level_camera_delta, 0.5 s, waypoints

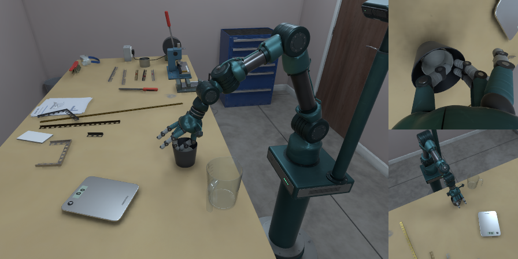R -64 593 833, -45 88 -14, -84 -47 -26, 4, tips 0 -14 144, 35 82 144, 12 9 146, -12 8 146, -35 82 144. Camera 681, 0 53 85, 100 1 0

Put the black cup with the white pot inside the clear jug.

R500459501507500476503t500500500i500520487m500503500r500504500l500520487
